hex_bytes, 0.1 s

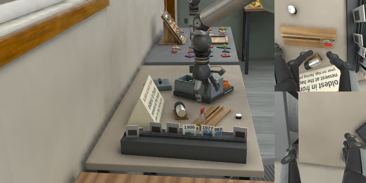R 307 505 2256, 0 100 0, 8 0 -100, 126, tips 0 -75 145, 23 74 147, 0 74 147, -23 74 147. L 237 582 1512, 0 100 0, -54 0 -84, 37, tips 0 26 145, 23 -104 128, 0 -28 147, -23 -103 128. Base. Camera 702, -2 34 94, 100 6 0

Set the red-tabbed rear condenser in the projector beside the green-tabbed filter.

8008008008008008000008008008008008008008008008008008008008348528147FA8017EBB5B800800800800800800800800800800800800800800800
